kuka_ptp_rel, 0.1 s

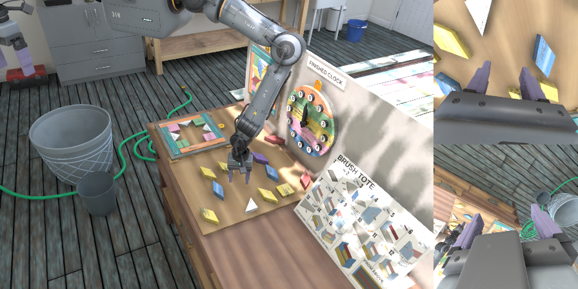R joints 129 11 -119 83 -75 41 158, 529 -77 635, 0 0 -100, 0 -100 0, 94. L joints 17 75 -90 98 -19 -21 -67, 153 459 82, 0 0 -100, 28 -96 0, 56. Torso joints 754. Base. Camera 1057 757 1034, -71 -31 -63, -41 91 1

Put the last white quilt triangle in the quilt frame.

R: PTP_REL {A1 -0.12, A2 0.03, A3 -0.03, A4 0.05, A5 0.10, A6 -0.16, A7 0.06}
L: PTP_REL {A1 4.25, A2 -0.74, A3 -2.85, A4 -4.04, A5 -1.28, A6 3.45, A7 -3.68}
SET_torso({t1 1.5})
